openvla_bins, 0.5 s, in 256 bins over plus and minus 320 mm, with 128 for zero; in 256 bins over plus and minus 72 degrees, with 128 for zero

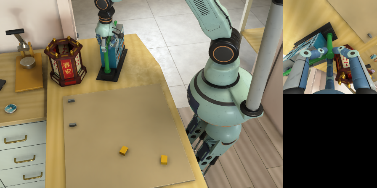R -168 -219 1439, -8 68 73, -92 22 -31, 15, tips 0 -15 144, 13 8 145, -15 9 145. Base. Camera 1046, 1 -71 -70

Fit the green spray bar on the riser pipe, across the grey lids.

128 128 129 128 128 128 2 128 119 134 139 134 137 117 135 138 128 128 128
